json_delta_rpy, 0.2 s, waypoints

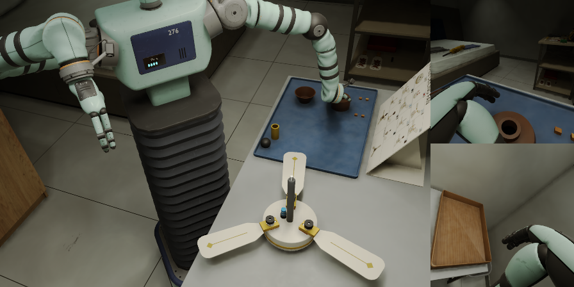R 471 -238 1411, 0 0 -100, 100 0 0, 81, tips 13 -10 103, 18 89 104, 3 90 105. L 17 721 876, -4 71 -71, 100 5 0, 81, tips 13 16 100, 18 -95 101, 4 -96 102. Base. Camera 1168 -222 1938, -71 22 -67, 38 92 -10

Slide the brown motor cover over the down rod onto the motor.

{"right": {"position": {"x": 0.1, "y": 0.1, "z": 0.0}}, "left": {"position": {"x": 0.9, "y": 0.6, "z": -15.0}, "thumb": {"thumb_x": -0.1, "thumb_y": 0.9, "thumb_z": -0.2}, "index": {"index_x": 0.0, "index_y": -0.2, "index_z": -0.1}, "middle": {"middle_x": 0.0, "middle_y": 0.3, "middle_z": -0.3}}, "base": {"forward": 0.1, "left": 0.0, "turn_left": 0.0}}
